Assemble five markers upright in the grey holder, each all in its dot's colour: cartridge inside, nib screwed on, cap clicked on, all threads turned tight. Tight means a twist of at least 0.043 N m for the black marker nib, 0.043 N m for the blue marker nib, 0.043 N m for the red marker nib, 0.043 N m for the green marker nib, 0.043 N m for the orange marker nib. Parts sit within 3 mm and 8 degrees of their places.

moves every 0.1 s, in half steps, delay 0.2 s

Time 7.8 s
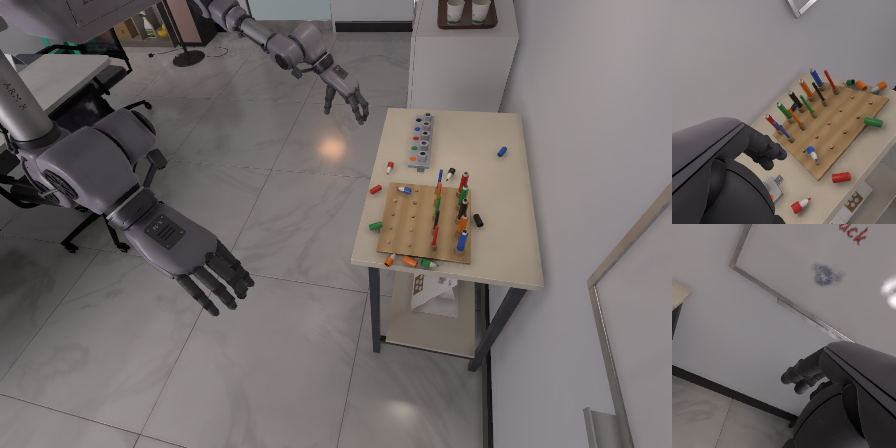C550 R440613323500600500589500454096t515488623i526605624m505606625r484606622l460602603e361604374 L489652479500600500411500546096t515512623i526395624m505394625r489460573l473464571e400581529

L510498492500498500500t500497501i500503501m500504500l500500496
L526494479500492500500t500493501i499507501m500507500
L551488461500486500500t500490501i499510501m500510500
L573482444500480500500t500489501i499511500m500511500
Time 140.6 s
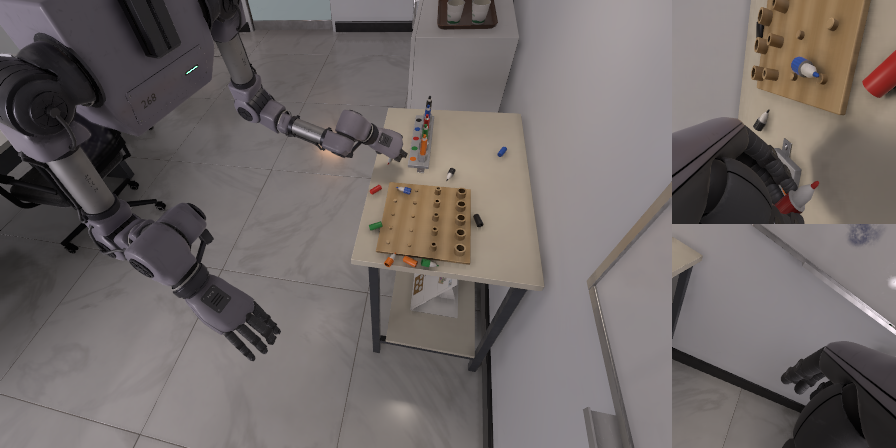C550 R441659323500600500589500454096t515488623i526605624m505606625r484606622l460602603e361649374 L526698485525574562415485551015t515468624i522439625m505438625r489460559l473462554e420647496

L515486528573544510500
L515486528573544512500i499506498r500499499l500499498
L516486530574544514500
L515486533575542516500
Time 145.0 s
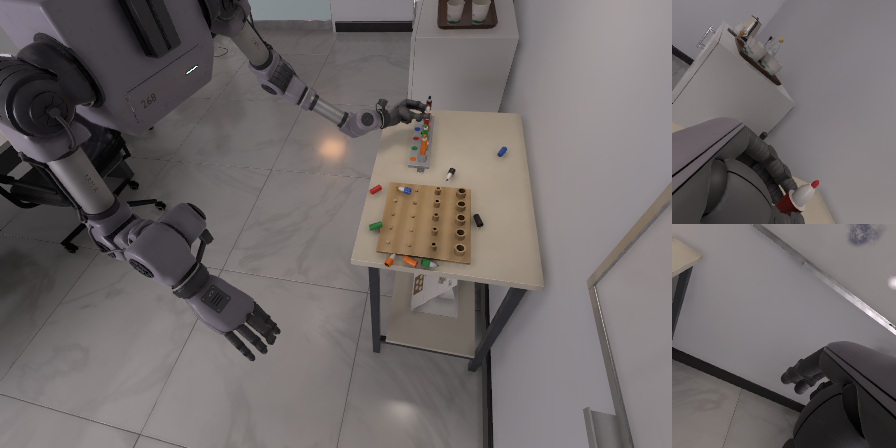C550 R441659323500600500589500454096t515488623i526605624m505606625r484606622l460602603e361649374 L556682515595520478478497403015t515468624i522438625m505438625r488457555l472460551e437638516

hold
L498500501500498500500t500493498i500505499m500503499
Lt500498500i500502500m500501500
L499500498500498500500t500501500i500499500m500499500
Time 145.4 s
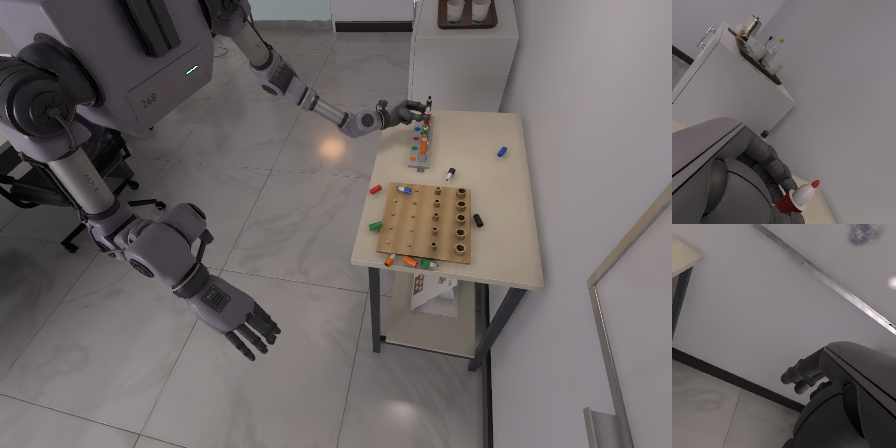C550 R441659323500600500589500454096t515488623i526605624m505606625r484606622l460602603e361649374 L556683515596519478478497403015t515468624i522438625m505438625r488457555l472460551e437638516

L500500500500496500500
L500500500500496500500i500499500m500499500
L499496498500496500500t500501500i500499500m500499500
L500478500t500503500i500497500m500497500
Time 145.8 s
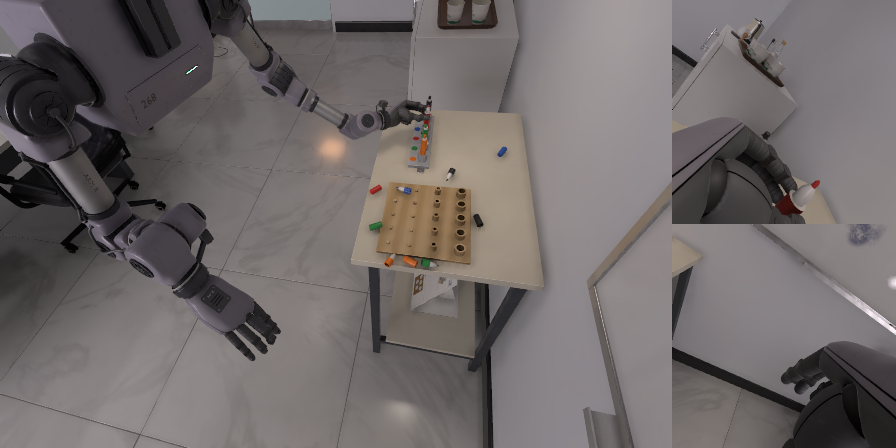C550 R440659323500600500589500454096t515488623i526605624m505606625r484606622l460602603e361649374 L556683515596519480480497402018t515470624i522437626m505436625r488457555l472460551e437638515

L500456500t500507500i501493500m500494500r500501503l500501502
L500438500t500506500r500502506l500501504
L498430494493496498500r500503507l500501504
L494436479473486496500t500501500r500502506l500501505
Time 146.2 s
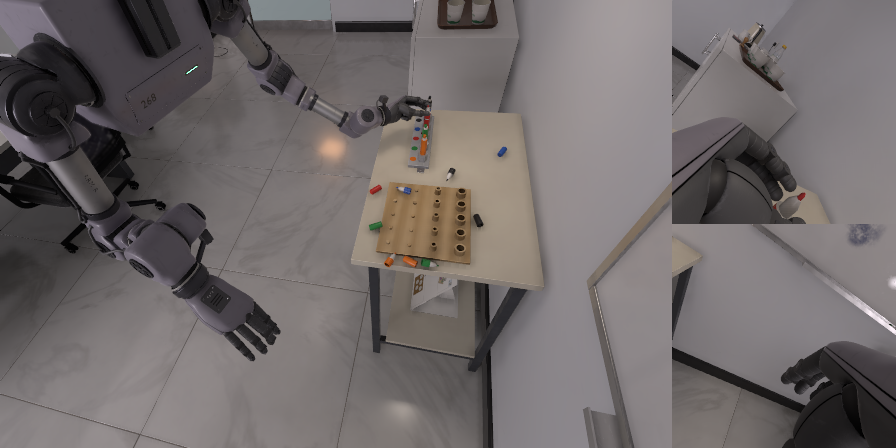C550 R441659323500600500589500454096t515488623i526605624m505606625r484606622l460602603e361649374 L556675515596520481481497402029t515475624i522431626m505431625r488458558l472461553e435637518

L487452462451474496500r500501505l500501504
L483474446437464492500l500501504
L480492439426458492500l500501502
L482506436425456495500
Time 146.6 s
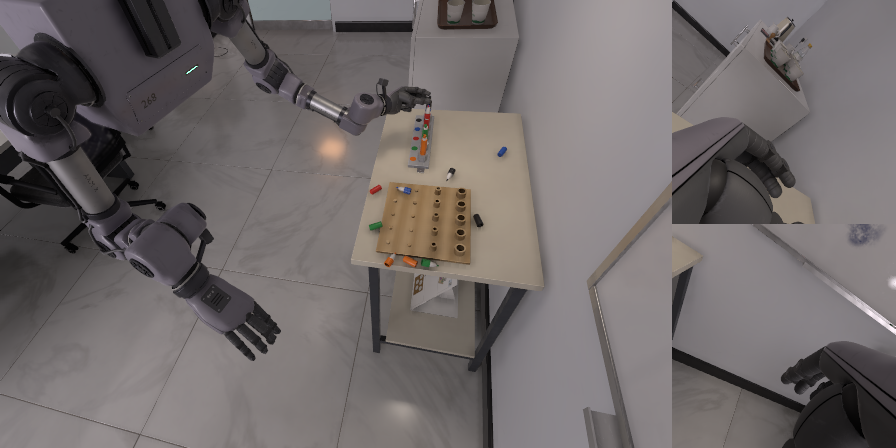C550 R440659323500600500589500454096t515488623i526605624m505606625r484606622l460602603e361649374 L553664509599513492497468405031t515476624i523430626m505430625r489460565l473462558e432639514

L482512438426456497500
L482516436425454499500
L481518434425454501500
L482520436427456505500
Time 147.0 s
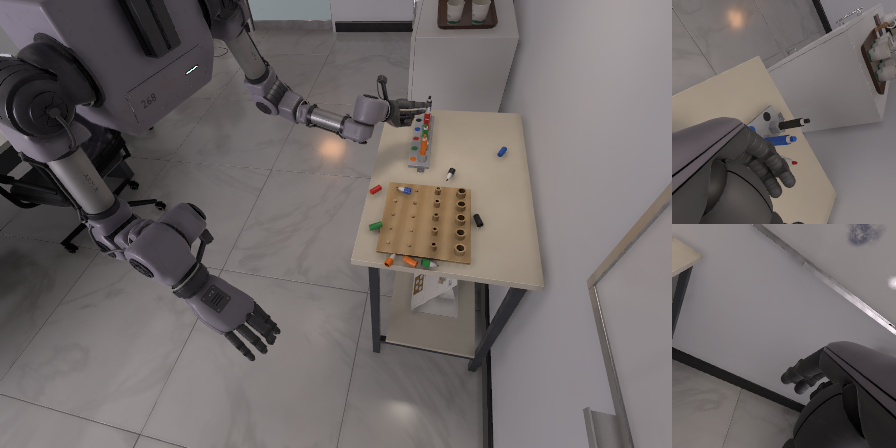C550 R440659323500600500589500454096t515488623i526605624m505606625r484606622l460602603e361649374 L549666497597513518522423440031t515476624i523430626m505430625r489460566l473462559e434646496

L482520436426454508500
L482520438426454514500
L484520437429456517500
L484520437427456522500
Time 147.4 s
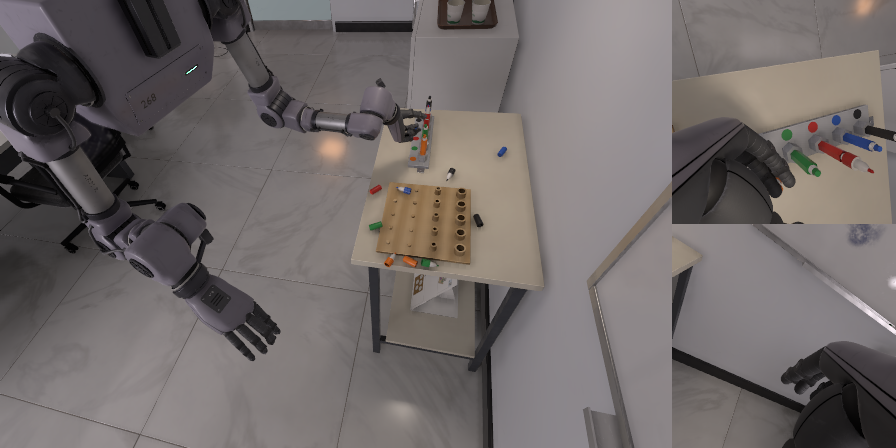C550 R440659323500600500589500454096t515488623i526605624m505606625r484606622l460602603e361649374 L545670486589529536535407488031t515476624i523430626m505430625r489460566l473462559e438647487

L482522438428458526500
L483522440429460532500
L483522440428464537500
L484524442431468542500
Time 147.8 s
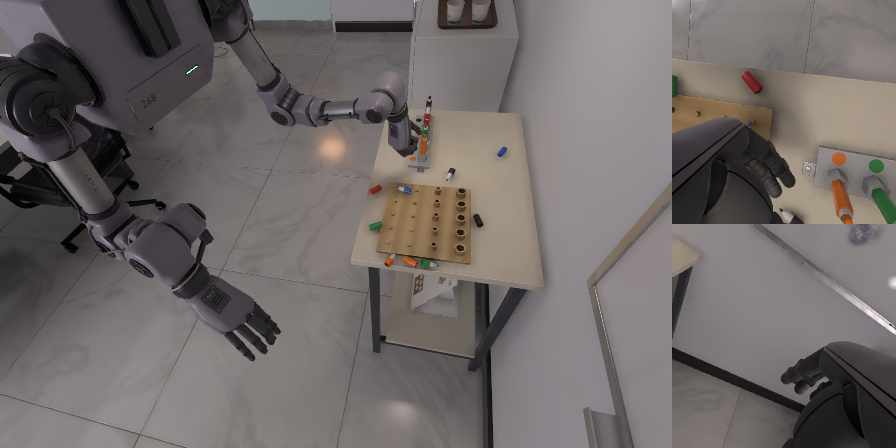C550 R440659323500600500589500454096t515488623i526605624m505606625r484606622l460602603e361649374 L540677470566567535545428553031t515476624i523430626m505430625r489460566l473462559e449645488

L482530443432474546500
L484542444435480549500
L485554450444486548500
L491558467461492532500
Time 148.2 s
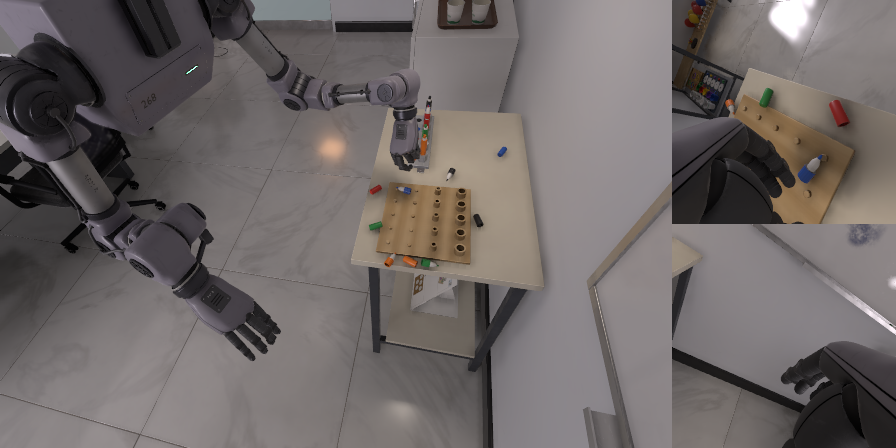C550 R441659323500600500589500454096t515488623i526605624m505606625r484606622l460602603e361649374 L535683458539591511547470583031t515476624i523430626m505430625r489460566l473462559e455640496

L497550486482496515500
L497532499493498505500
hold
hold
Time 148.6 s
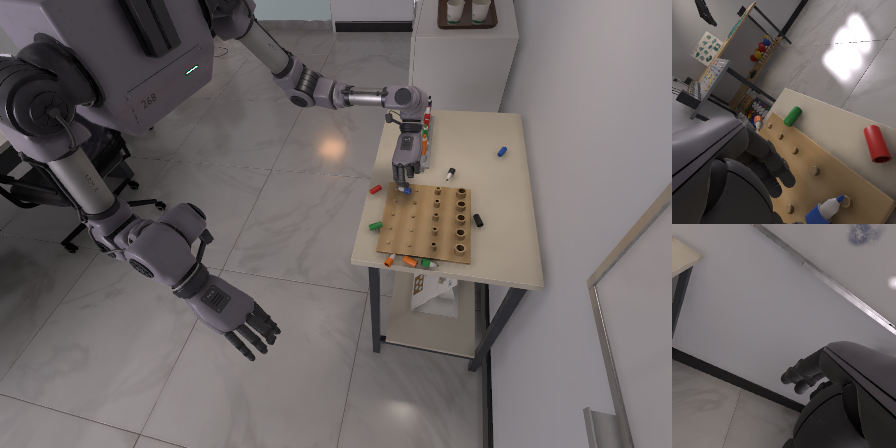C550 R440659323500600500589500454096t515488623i526605624m505606625r484606622l460602603e361649374 L533694451519598490545500589031t515476624i523430626m505430625r489460566l473462559e460638496

hold
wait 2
L501502502
hold
hold
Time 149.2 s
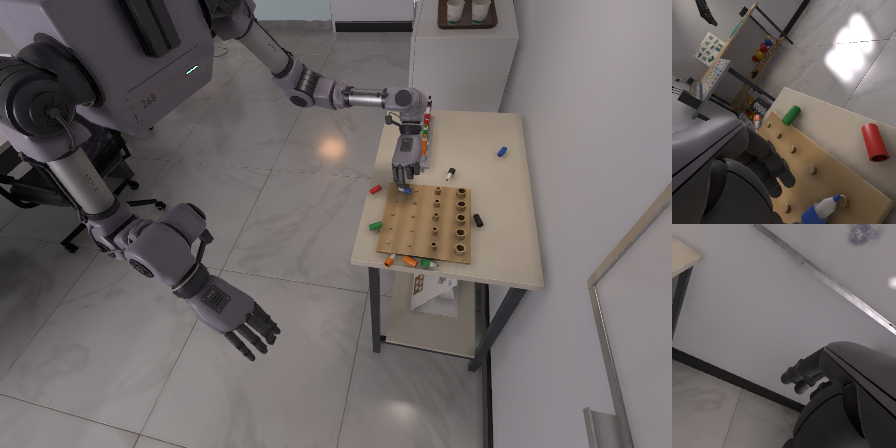C550 R440659323500600500589500454096t515488623i526605624m505606625r484606622l460602603e361649374 L533694451520597489545501589031t515476624i523430626m505430625r489460566l473462559e460638497

hold
L504512499504502505500i500501499
L506526498506504509500
L506534493505504507500
L503536497
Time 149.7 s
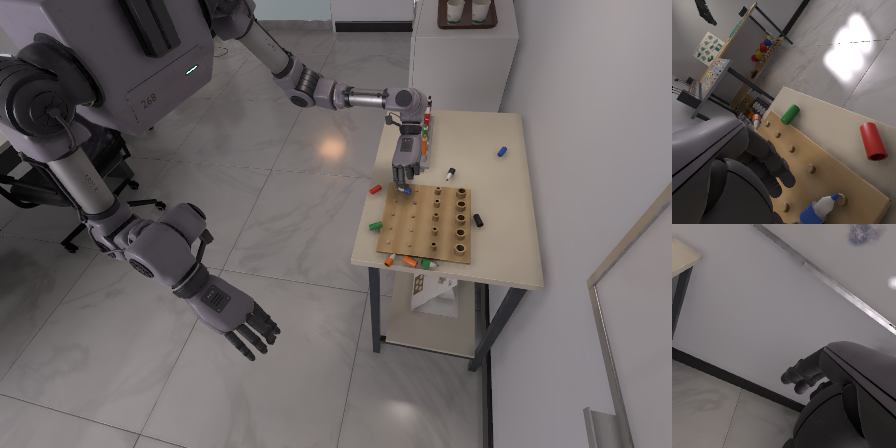C550 R440659323500600500589500454096t515488623i526605624m505606625r484606622l460602603e361649374 L533696451518598491546500589031t515476624i523430625m505430625r489460566l473462559e463638493

L502536499
L502530499
L502516499500500500500
L500506500
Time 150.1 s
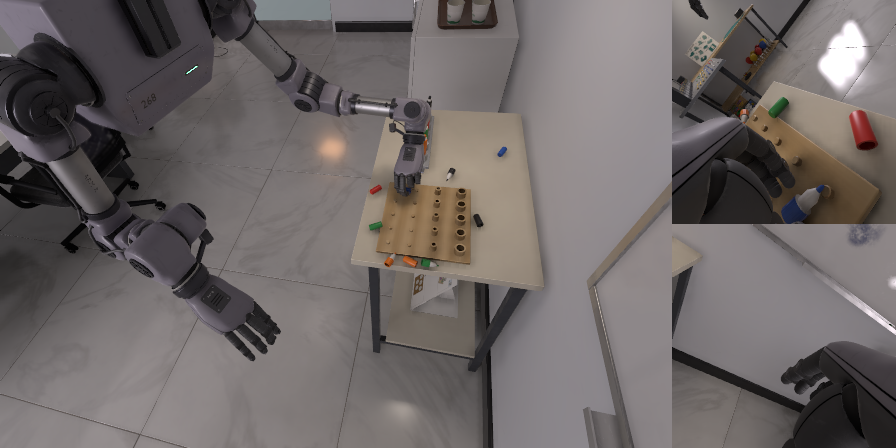C550 R440659323500600500589500454096t515488623i526605624m505606625r484606622l460602603e361649374 L534704451515598492547500588031t515476624i522431625m505430625r489460566l473462559e465638488

hold
hold
hold
hold
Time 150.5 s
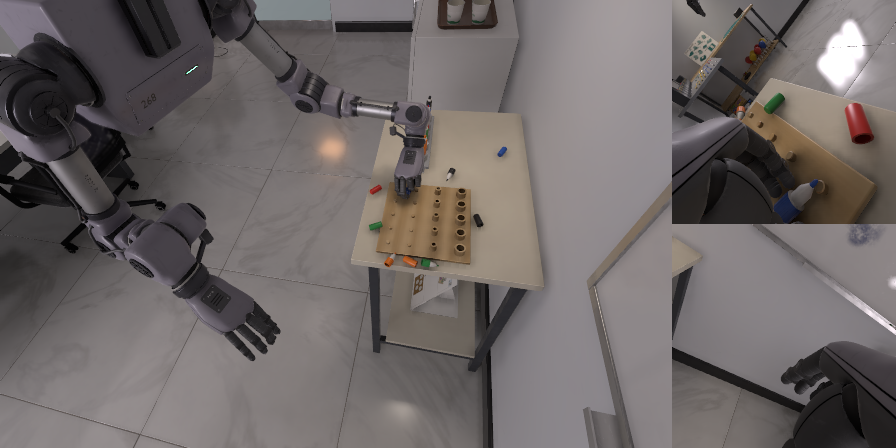C550 R440659323500600500589500454096t515488623i526605624m505606625r484606622l460602603e361649374 L534705450515598492547500588031t515476624i523431625m505430625r489460566l473462559e465638488

hold
hold
Lt500499500
Lt500495500i500503500m500504500
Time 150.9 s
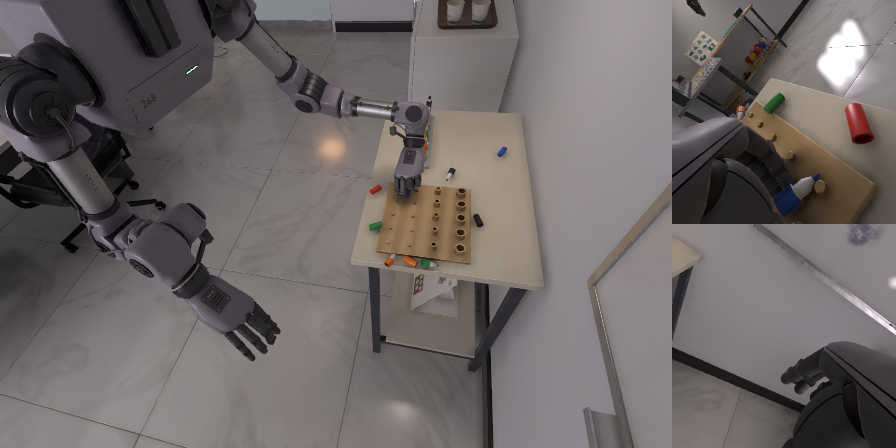C550 R440659323500600500589500454096t515488623i526605624m505606625r484606622l460602603e361649374 L534705450515598492547500588031t515476624i523431625m505430625r489460566l473462559e465638488

hold
Lt500495500i500503500m500504500
Lt500496500i500503500m500504500
Lt500496500i500503500m500504500
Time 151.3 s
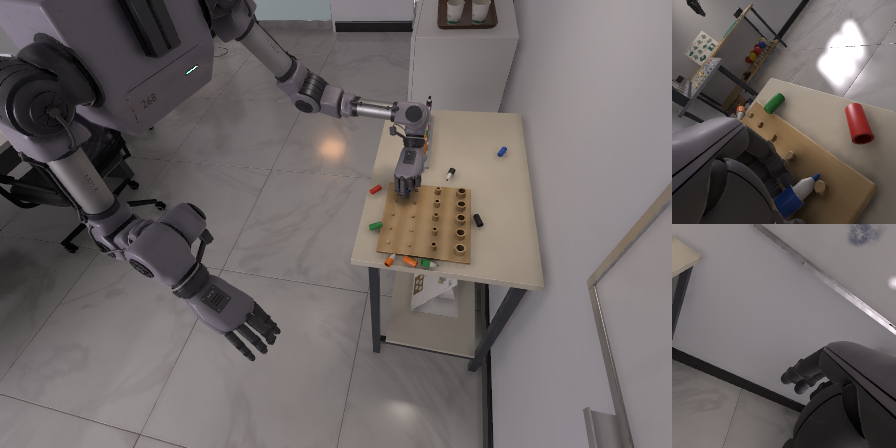C550 R440659323500600500589500454096t515488623i526605624m505606625r484606622l460602603e361649374 L534705450515598492547500588025t515473624i522433625m505433625r489460566l473462559e465638488

Lt500496500i500503500m500504500
Lt500496500i500499500m500505500
Lt500501500m500505500
Lt500497499i500501500m500501500
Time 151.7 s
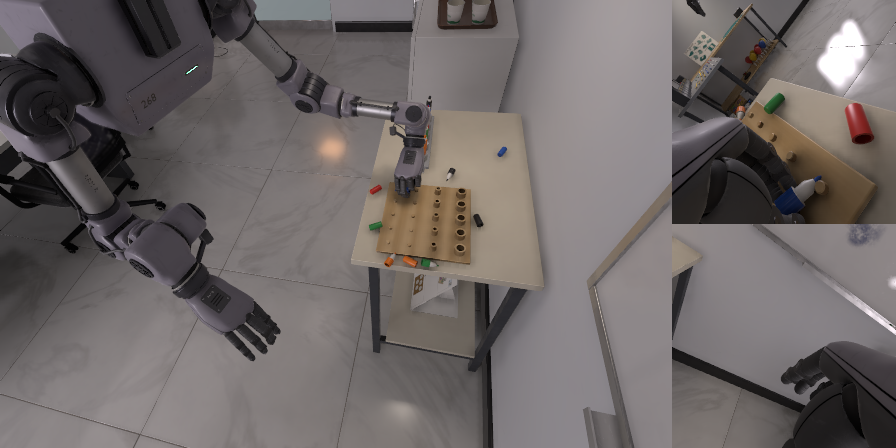C550 R440659323500600500589500454096t515488623i526605624m505606625r484606622l460602603e361649374 L534705450515598492547500588017t515469625i522435625m505438625r489460566l473462559e465638488

Lt501491497i500504499m500502498r500500499l500500499
Lt501485495i499507498m500504497r500500497l500500497
Lt501485495m500506497
L500484500t501487496r500500497
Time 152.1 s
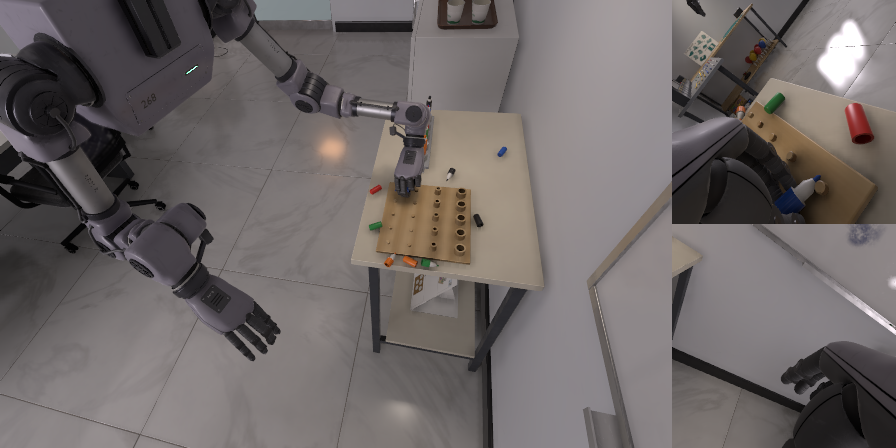C550 R440659323500600500589500454096t515488623i526605624m505606625r484606622l460602603e361649374 L534705450515598492547500588016t515467624i522435625m505438625r489460565l473462559e465638488

L501466502502502499500r500500497l500500498
L499458520513516495500l500500498
L498460544528532489500r500500497l500500498
L497466563542546486500r500499497l500499498
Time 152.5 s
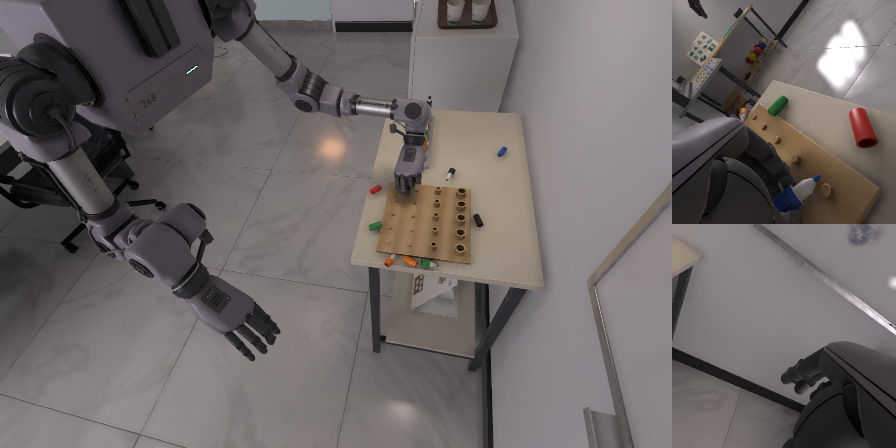C550 R440659323500600500589500454096t515488623i526605624m505606625r484606622l460602603e361649374 L534702450516598492547499588014t515466624i522436625m505439625r489460562l473462556e464638489

L496472577551554482500
L496474583557560480500r500499498l500499498
L495476586557562480500
L498476589558562479500r500499498l500499498
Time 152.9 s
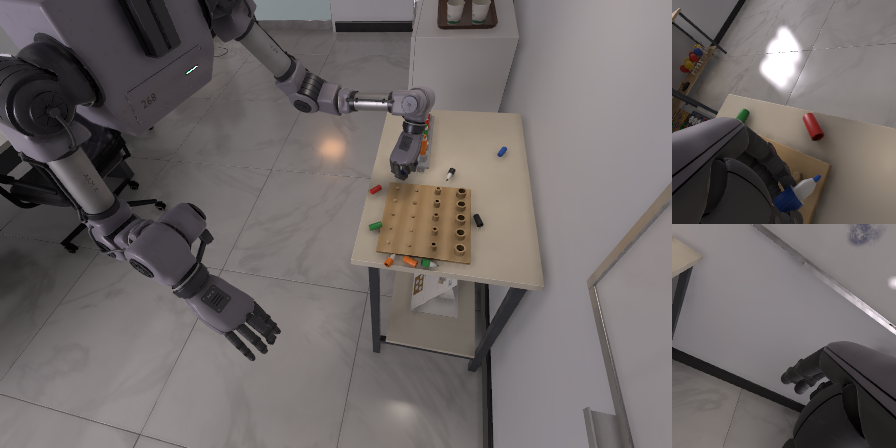C550 R441659323500600500589500454096t515488623i526605624m505606625r484606622l460602603e361649374 L534693466529594515572468562014t515466624i522436625m505439625r488459558l473461553e462639488

L502476587558560479500
L504478587558560479500
L506478588558562479500
L512478590558562479500
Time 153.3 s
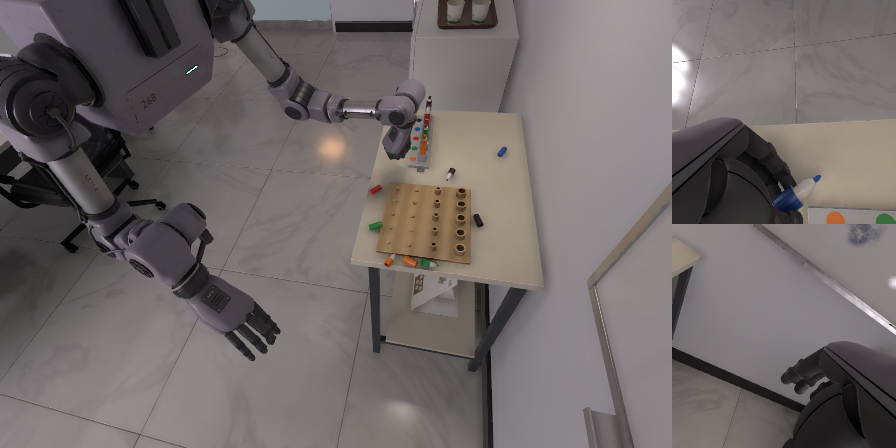C550 R441659323500600500589500454096t515488623i526605624m505606625r484606622l460602603e361649374 L535688484553578532581441508014t515466624i522436625m505439625r488458556l472460551e453644487

L515478589558562479500
L520478589558562477500
L522478590558562477500
L527478590558562477500
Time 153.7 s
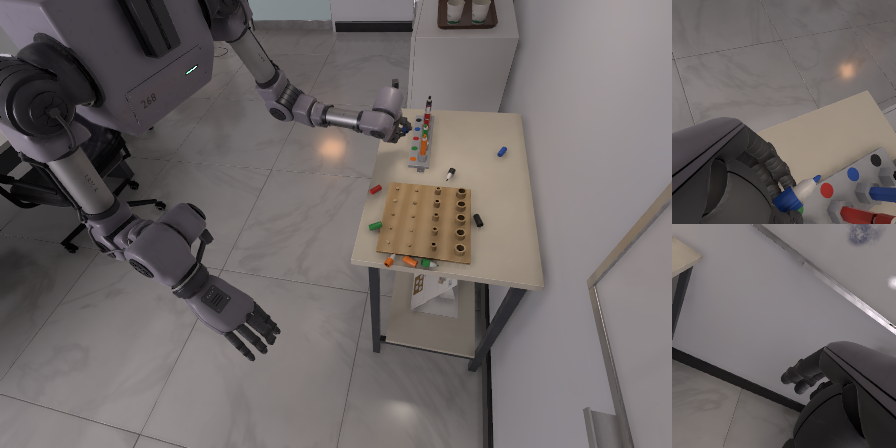C550 R441659323500600500589500454096t515488623i526605624m505606625r484606622l460602603e361649374 L539682503578555530562439450014t515466624i522436625m505439625r488458556l472460551e440645497

L533476590558562479500
L536476591560564477500
L538476591558564477500
L536482581553558481500
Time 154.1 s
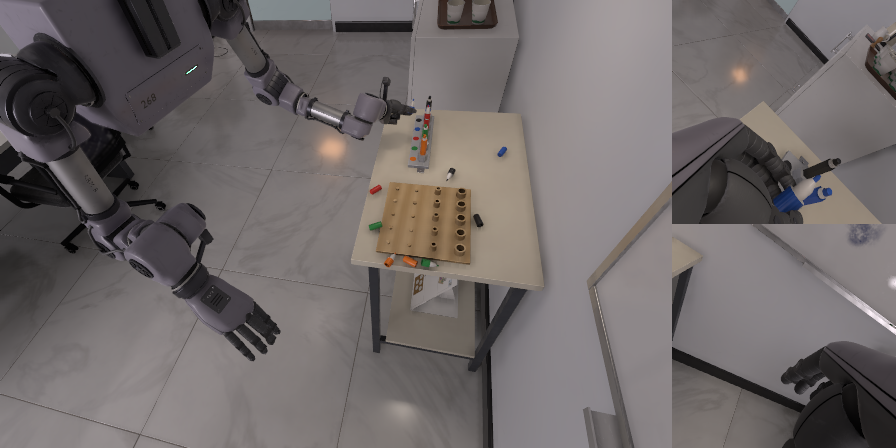C550 R440659323500600500589500454096t515488623i526605624m505606625r484606622l460602603e361649374 L546676520594532510522462410014t515466624i522436625m505439625r488458556l472460551e431637518

L534490570545550484500
L523510547531534490500
L510526526516518496500
L501526508504508500500
